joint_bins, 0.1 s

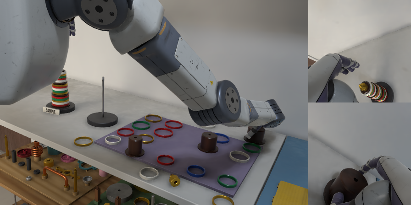R joints 30 38 11 35 68 -26 -44, 627 -664 33, 38 -5 -92, 86 -36 37, 83, tips 50 13 104, 21 89 126, 4 132 119, -15 127 112, -33 114 96. L joints 83 31 -72 94 53 -86 58, 641 109 338, 0 0 -100, -100 0 0, 96, tips 15 12 123, 21 -106 124, 4 -106 125, -13 -107 122, -28 -104 102. Torso joints 802. Base. Camera -427 -375 468, 94 11 -32, 14 -99 7

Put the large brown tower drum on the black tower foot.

128 128 128 128 128 128 128 204 128 128 128 128 123 128 128 128 128 128 128 128 128 128 128 128 128 128 128 128 128 128 255 128 128 128 128 128 128 128 128 128 128 128 128 128 128 128 128 128 128 128
